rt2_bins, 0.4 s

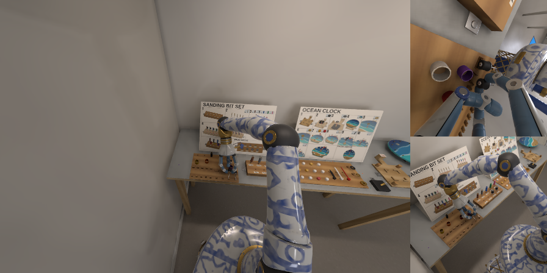R 416 196 882, -50 -33 -80, -82 -11 56, 27, tips 0 29 102, 17 12 147, -12 8 147. Base. Camera 15 180 1541, 64 25 -72, 36 -93 0

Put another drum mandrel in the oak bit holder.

0 132 119 146 126 96 115 234 128 128 128 128 128 128 128 128 128 128 128 128
